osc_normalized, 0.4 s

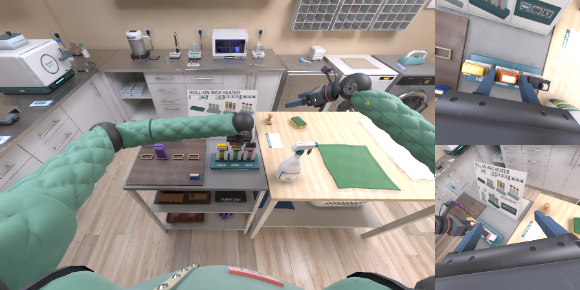R 783 -335 1262, 54 59 -60, 71 -71 -6, 110. L 706 -89 1064, 37 1 -93, 1 -100 0, 49. Base. Camera 144 -4 1672, 67 1 -74, 2 -100 0

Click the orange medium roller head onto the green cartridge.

[-0.004, 0.002, 0.003, 0.000, 0.000, 0.000, -1.00, -0.003, 0.000, -0.075, 0.000, 0.000, 0.000, 0.30, 0.000, 0.000, 0.000]
